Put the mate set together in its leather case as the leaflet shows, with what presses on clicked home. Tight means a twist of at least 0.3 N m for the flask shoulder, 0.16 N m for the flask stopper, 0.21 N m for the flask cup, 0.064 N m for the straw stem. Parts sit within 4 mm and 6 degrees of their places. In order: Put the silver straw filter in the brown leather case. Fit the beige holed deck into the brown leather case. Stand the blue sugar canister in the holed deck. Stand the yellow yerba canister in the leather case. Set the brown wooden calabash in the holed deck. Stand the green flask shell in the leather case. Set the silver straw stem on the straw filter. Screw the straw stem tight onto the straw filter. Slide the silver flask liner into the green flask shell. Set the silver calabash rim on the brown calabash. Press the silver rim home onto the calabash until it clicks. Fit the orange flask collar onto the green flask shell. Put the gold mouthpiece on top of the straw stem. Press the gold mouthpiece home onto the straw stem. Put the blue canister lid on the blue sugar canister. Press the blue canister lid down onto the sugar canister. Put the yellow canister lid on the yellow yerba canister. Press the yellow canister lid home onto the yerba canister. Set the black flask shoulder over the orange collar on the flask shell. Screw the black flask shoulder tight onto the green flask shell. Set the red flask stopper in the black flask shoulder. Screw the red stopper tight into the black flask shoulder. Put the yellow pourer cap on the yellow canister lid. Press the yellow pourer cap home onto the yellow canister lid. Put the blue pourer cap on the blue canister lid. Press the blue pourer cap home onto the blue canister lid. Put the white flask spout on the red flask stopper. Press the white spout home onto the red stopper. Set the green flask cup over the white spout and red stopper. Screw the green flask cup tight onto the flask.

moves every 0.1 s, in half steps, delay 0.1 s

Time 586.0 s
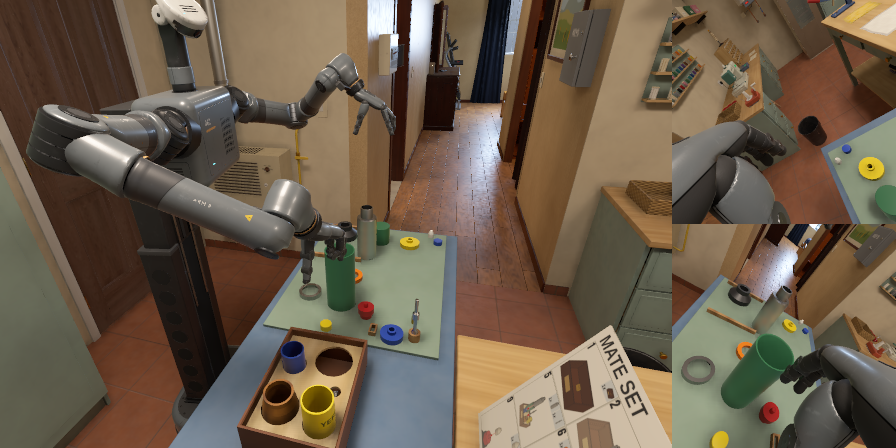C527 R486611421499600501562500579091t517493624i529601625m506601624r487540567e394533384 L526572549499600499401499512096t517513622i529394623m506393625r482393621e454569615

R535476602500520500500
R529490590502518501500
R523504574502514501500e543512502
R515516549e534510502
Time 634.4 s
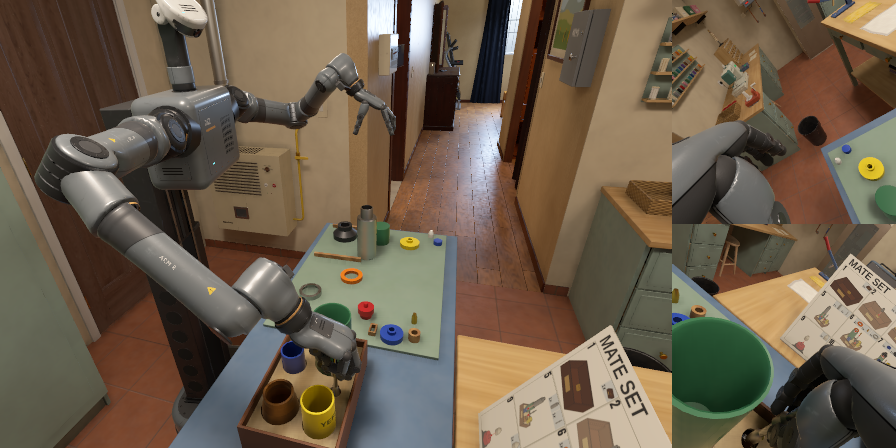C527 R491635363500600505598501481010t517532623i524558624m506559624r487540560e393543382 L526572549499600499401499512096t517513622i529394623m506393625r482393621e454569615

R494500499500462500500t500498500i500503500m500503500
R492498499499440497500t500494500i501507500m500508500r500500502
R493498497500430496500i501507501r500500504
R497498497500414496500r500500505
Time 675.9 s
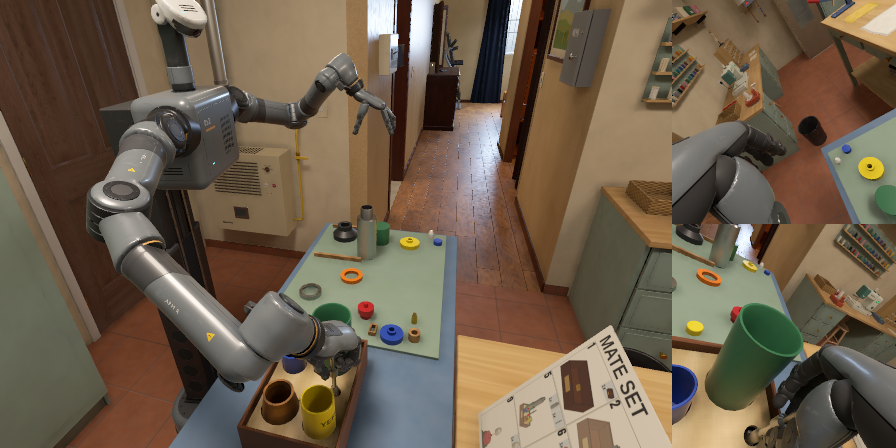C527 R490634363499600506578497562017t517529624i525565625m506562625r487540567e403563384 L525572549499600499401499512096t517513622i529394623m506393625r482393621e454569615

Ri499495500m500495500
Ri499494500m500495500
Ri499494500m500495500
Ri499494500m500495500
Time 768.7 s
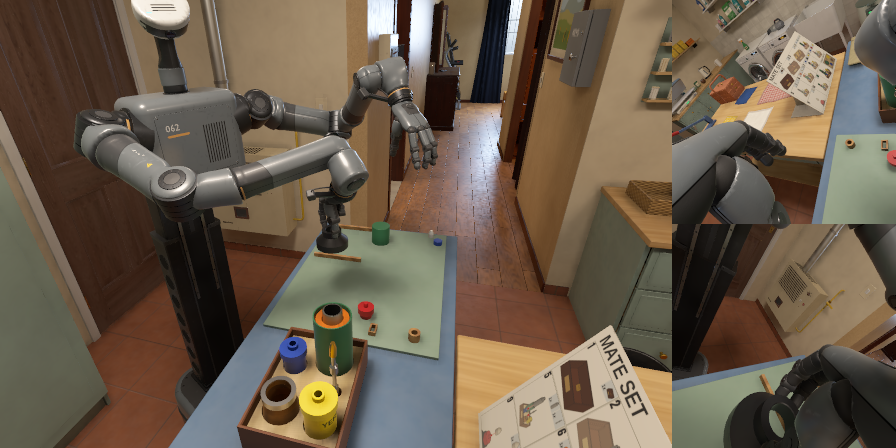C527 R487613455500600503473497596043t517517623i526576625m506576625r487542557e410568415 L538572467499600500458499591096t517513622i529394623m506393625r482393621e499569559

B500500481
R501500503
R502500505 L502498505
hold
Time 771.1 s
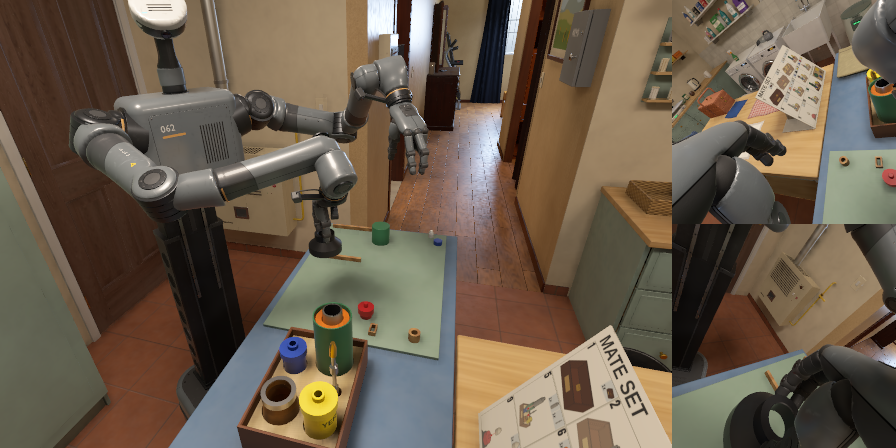C527 R485609448500600503480498598043t517517623i526576625m506576625r486543556e406566412 L535570459497600499460500592096t517513622i529394623m506393625r487459567e501570553

R506466410499542502500 L464556433475478535500
R508474396500548500500 L459574426476474539500
R510478390500550500500 L456586423475474541500
R509478388500550500500 L454590422471474540500
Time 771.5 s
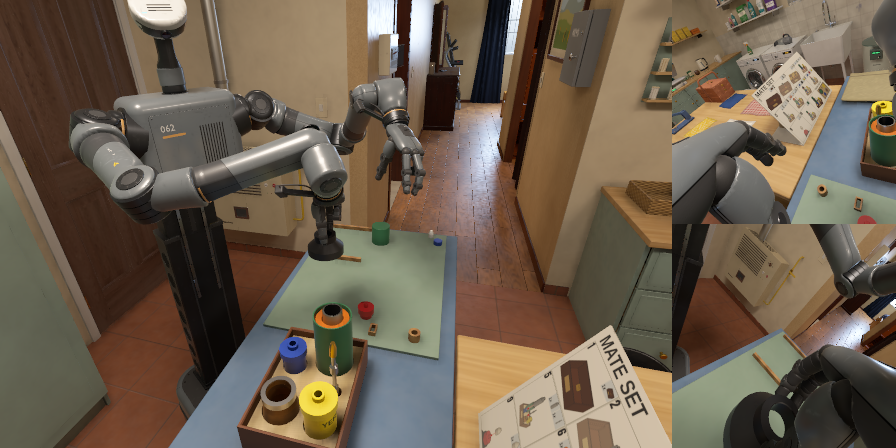C527 R486602428500600502512498599043t517517624i526576625m506576625r486543556e399564405 L525583443472594479444502583096t517513622i529394623m506393625r487459567e496584547

R508478390500550500500e473480472 L453592424470474537500
R508480390500550500500e478476477 L451592425466474535500
R508482390500550500500 L449592424464472532500
R508486396498550499500 L449592424463472529500
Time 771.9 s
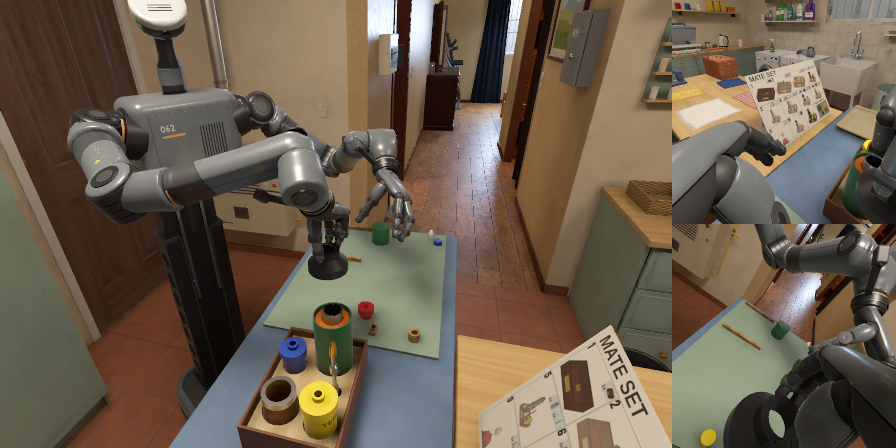C527 R488598403501600503549497587043t517517624i526576625m506576625r486543556e394559400 L514603425454574451428501570096t517513622i529394623m506393625r487459567e482602543

R507498411497542501500 L451594425461474528500
R505512430499532502500 L452594428461474528500
R504524458498518499500 L457596434464474525500
R504526482498506499500 L465592447471478520500
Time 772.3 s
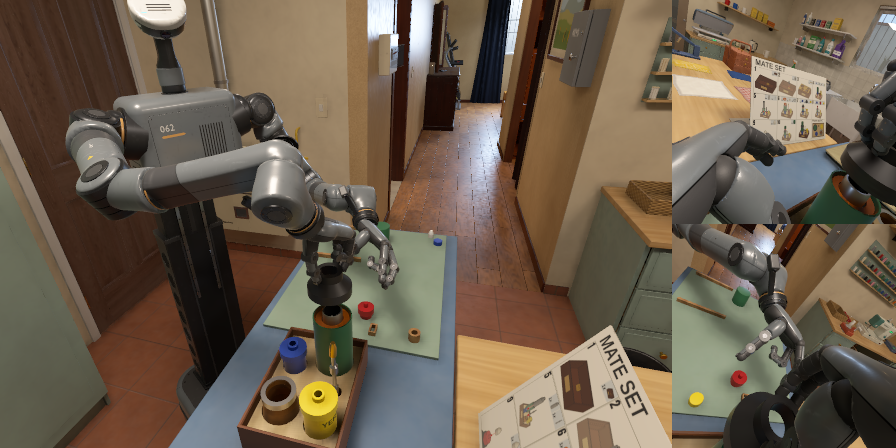C527 R490598386500600502571498570043t517517624i526576625m506576625r486543556e394558399 L504620410452549427417501555096t517513622i529394623m506393625r487459567e466614537

R501518494 L475574467484488510500
L490552484494494504500
L498528495e502500496
hold
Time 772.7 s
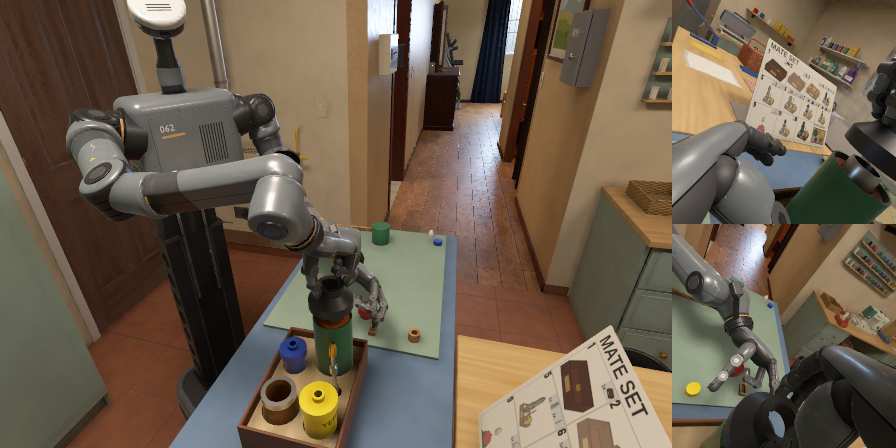C527 R490602383501600502573498568043t517517624i526576625m506576625r486543556e394559400 L499636401456533416411499546096t517513622i529394623m506393625r487459567e454619530

L501500503501500498500
hold
R500500500 L497498497t500497501i500502501m500503500
R500508500499500497500 L487500475t500495501i500504501m500505500e502498481
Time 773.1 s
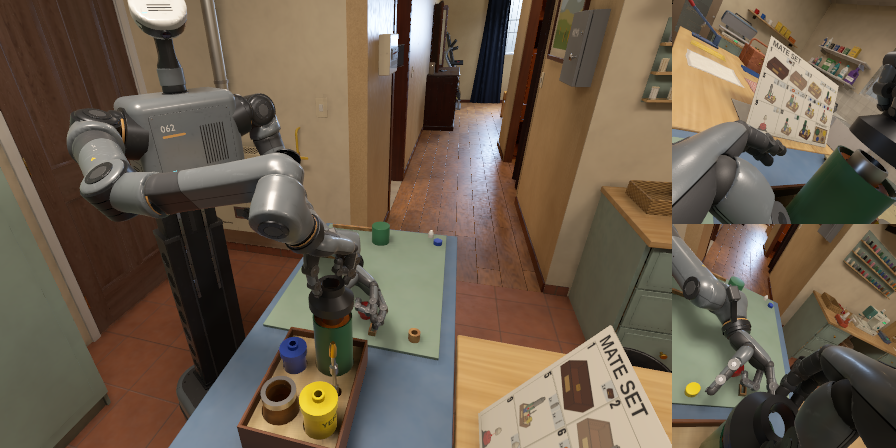C527 R490602383501600501573499568043t517517624i526576625m506576625r486543556e395559400 L499637401457534417411500546096t517513622i529394623m506393625r487459567e455619530

R499520502 L478502453t500495501i500504501m500505500e498496462
R498534499 L470502440t500496501i500505500m500505500
R498538499501500498500 L467500437t500494501i500503500m500502500r500500499
R498532499 L474500451t500486502i500506501m500505500r500500497
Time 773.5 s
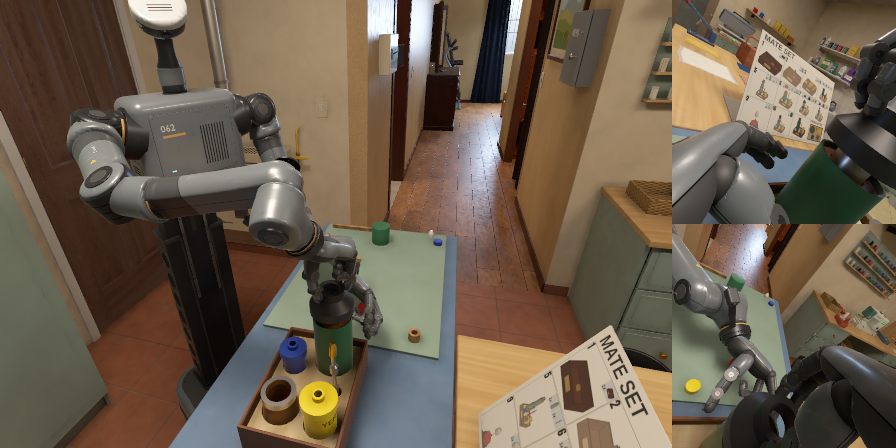C527 R490607383502600501573498568043t517517624i526576625m506576625r486543556e393562400 L494637390456534417411500546090t517507623i528401625m506400625r487459567e452618520

R500518500 L484500468t500499500i500501500m500501500r500501500
L491500485t500504499i500499500
R501504503 Lt500507499r500500501
Lt500503500
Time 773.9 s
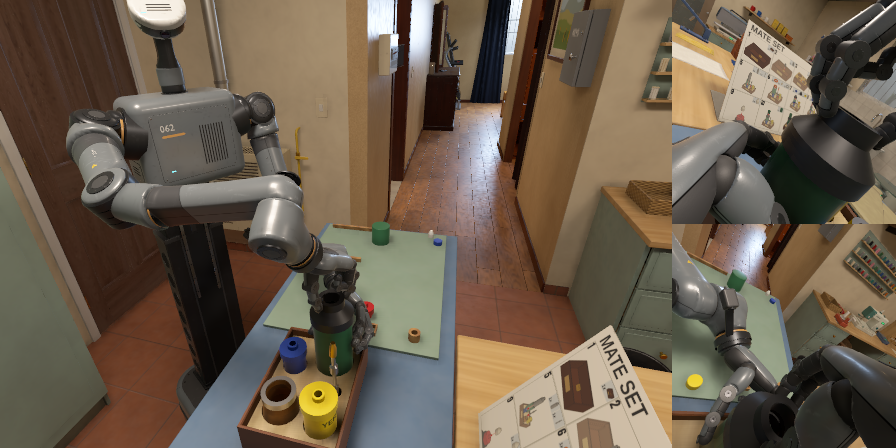C527 R490610383503600501573497568043t517517624i526576625m506576625r486543556e394563400 L490637384457534417411500546086t517504624i528402625m506401625r487460567e450617515

Lt500501500
L500500500
hold
L502500501
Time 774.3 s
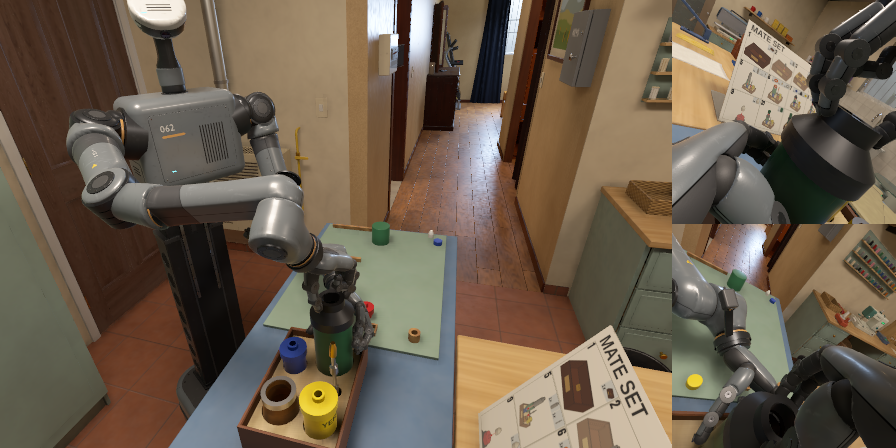C527 R490610383503600501573497568043t517517624i526576625m506576625r486543556e394563400 L490637384457534417411500546088t517506624i528401625m506401625r487460567e450617515

L504500502
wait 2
L500500500
hold
R500504500499522502500t502522496i499489498m500489497 Lt500495500i500505500m500505500
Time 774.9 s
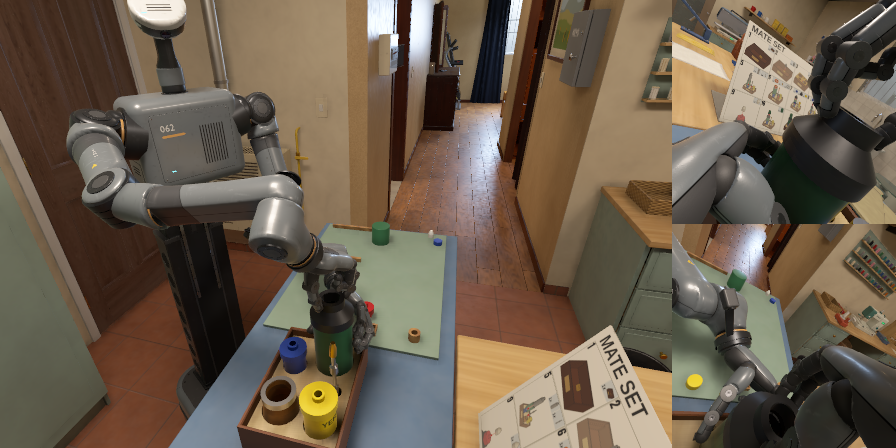C527 R490610383503600501573497568043t517516624i526576625m506576625r486543556e394563400 L490637384457534417411500546088t517506624i528401625m506401625r487460567e450617516

R497504497498560504500t501520496m500490497e434522466
R494504495498584504500i499490498 L499500497502500501500t500496500i500504500m500505500
R494504499501592503500t502519497m500491498e433540483 Lt500496500i500504500m500505500
R497504503502596501500t502518497i500491499 Lt500496500i500504500m500505500
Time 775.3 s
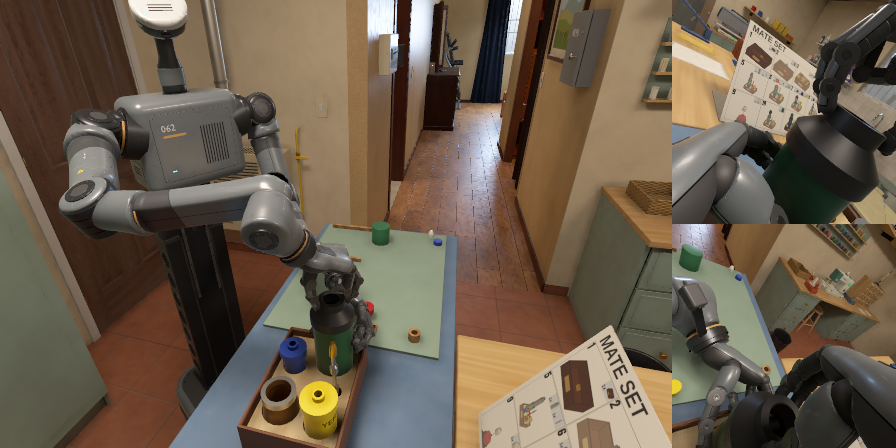C527 R490610383500600500596500528043t516516623i526576625m506576624r486543556e380569395 L491637384456534417411499546078t517501624i528406625m506406625r487460567e450617515

R500504504500600500500 Lt500501500i500504500m500505500
R502506505500604500500t503517497 Li500499500m500505500
R502506505500608500500m500491498 Lt500494501i500501500m500501500
R502504505500610500500 Lt500485501i500505501m500503500r500500497
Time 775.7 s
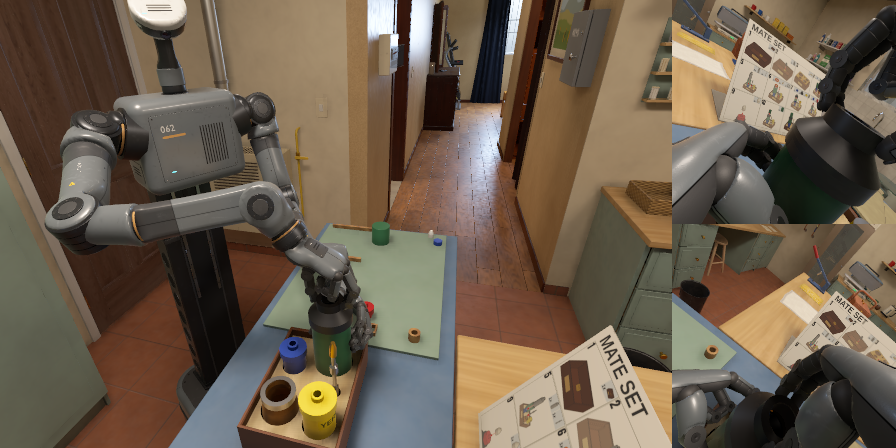C527 R490610383501600501589500454044t516516623i526576625m506576624r486543556e379576397 L491637384456534417411499546075t517502624i528409625m506411625r487460567e450617515

R505504504501612503500 Lt501479500i499508500m500506499
R506506505501612503500t503515498i500492499m500492498e584498551 Lt501481500r500500497
R505504504499612502500t501507499i500497499m500496499e593482557 L503502499t501483500r500500497
R504504502499610502500t500499500i500501500m500500501e597468566 L503504499r500500497
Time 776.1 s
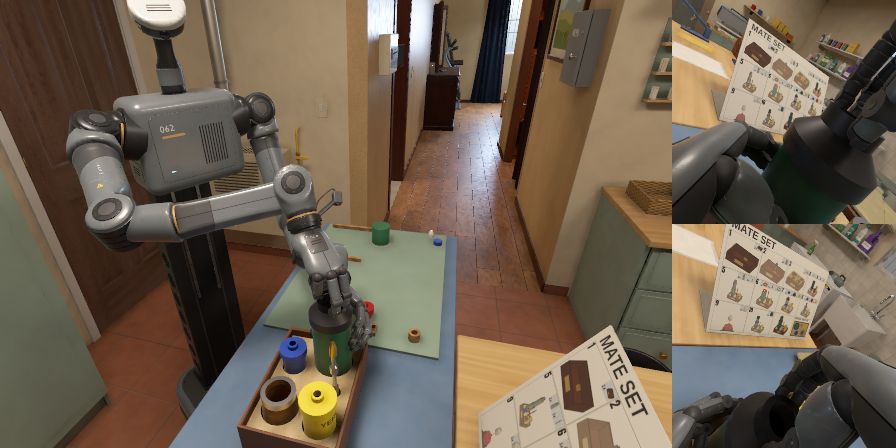C527 R490610383501600501525500403044t516516623i526576625m506576624r486543556e396575407 L490637384456534417411499546072t516499624i528410625m506410624r487460563e450617515

R504504500499578502500m500501500 Lr500500497
R503504499500534500500t501498500i500501500m500501500 L503504499r500500497
R499502497t501498500i500502500m500501500
R497500497502500501500t500496500i500504500m500503500 L499504497r500499498
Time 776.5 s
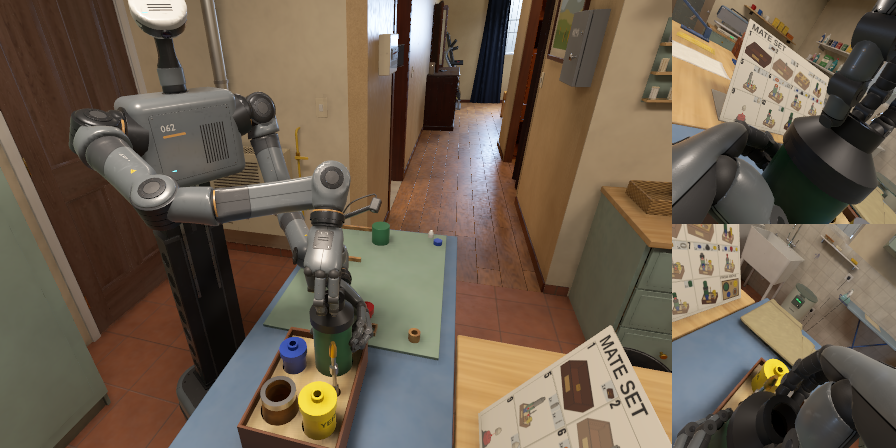C527 R491611383501600500479500402049t516514623i526578625m506579625r486543556e405572414 L491637384456534417411499546072t517499624i528410625m506411624r487460559e450617515

R498500499500470500500t500492500i501509500m500510500r500498504
R500500504500428500500t501493500r500497506e435516444
R498500504500406500500m500505500r500498508 Lr500499499
R496500500500400500500
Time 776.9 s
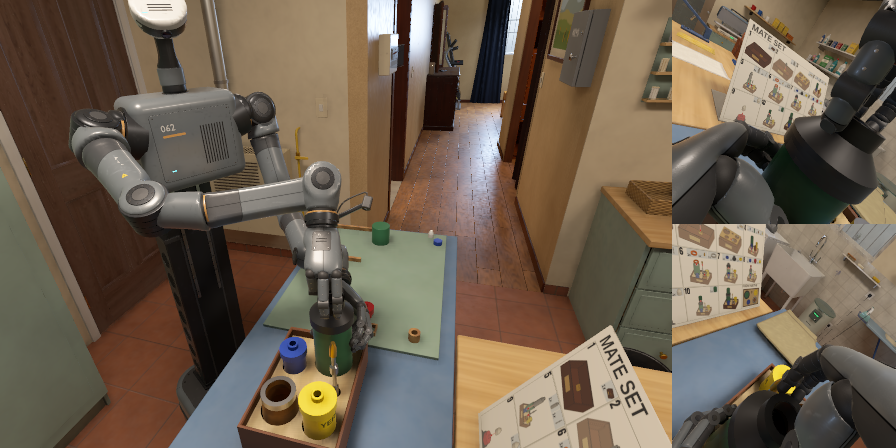C527 R491611384500600500515500401064t516506623i527587625m506588625r487540561e394575405 L491637384456534417411499546072t517499624i528410625m506410624r487459558e450617515

R496500500500398500500r500500504e420500448
R498500499500398500500
R498500499500398500500
R499498497501398498500t500502500i500498500m500499500r500500501
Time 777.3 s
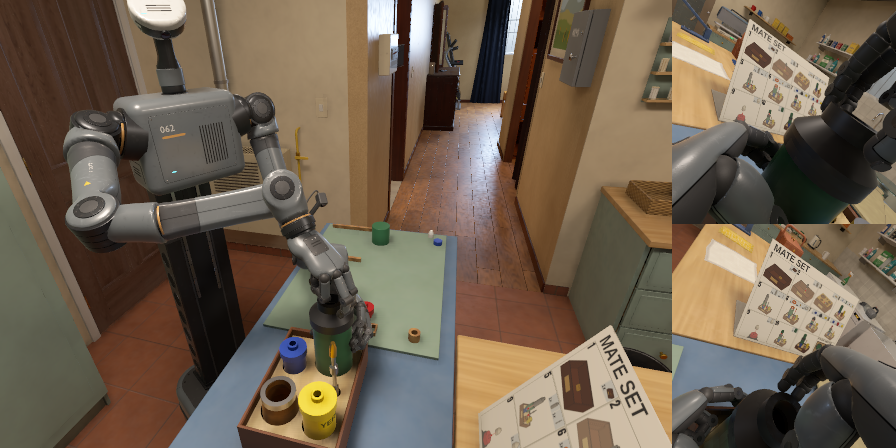C527 R490611384499600500580500440066t517505623i527588625m506588625r487540566e379574396 L491637384457534417411499546072t517499624i528409625m506410624r487458557e450617515

R500500496503402499500t500506500i499495500m500495500
R501498494501406498500
R502498495501408498500t500505500i499495500m500495500
R502498496502410501500t500505500i500495500m500495500
